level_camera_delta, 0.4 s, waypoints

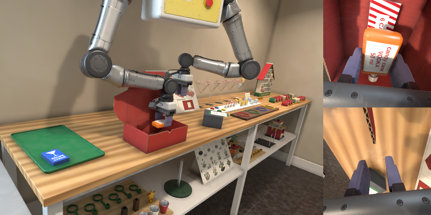R 128 228 1188, 0 100 0, -70 0 72, 30. L 45 336 1003, 0 100 0, -70 0 72, 50. Base. Camera 1281, 3 26 97, 99 -11 0

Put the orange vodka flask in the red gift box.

R500500500 L500548501500500500514 B500500500
